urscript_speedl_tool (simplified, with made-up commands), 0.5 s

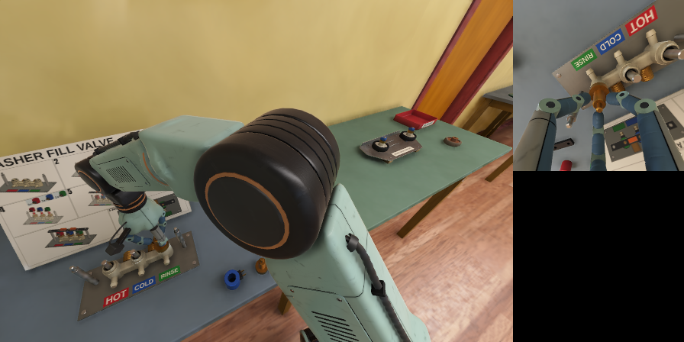R -279 484 264, 0 100 -1, -81 1 58, 27, tips 0 -22 146, 19 11 146, -18 10 146. Base. Camera 1516, 0 67 75, 100 0 0

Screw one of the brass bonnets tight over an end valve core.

speedl(in_tool([0.000, 0.000, 0.000, 0.01, -0.01, -2.08]), a=5)
rq_move(207)
set_thumb([0.000, 0.000, 0.000])
set_index([0.000, 0.000, 0.000])
set_middle([0.000, 0.000, 0.000])
set_base([0.000, 0.000, 0.000])
